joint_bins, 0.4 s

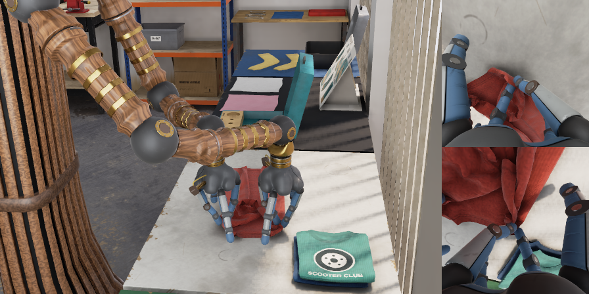R joints 30 47 -90 78 47 -82 70, 665 -74 40, 0 0 -100, 95 -32 0, 0, tips 0 -9 180, 120 0 174, 1 9 183, -120 0 175. L joints 26 22 -84 97 18 -96 79, 492 -77 41, 8 0 -100, -95 -32 -7, 0, tips 0 8 182, 124 0 173, 0 -11 183, -124 0 173. Torso joints 539. Base. Camera 717 -1583 911, -13 91 -39, 99 13 -3

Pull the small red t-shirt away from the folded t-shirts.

121 138 130 137 137 119 130 0 128 128 128 127 128 129 128 128 128 128 128 128 149 130 114 151 128 113 118 0 128 128 128 125 128 129 128 128 128 132 128 130 128 128 128 128
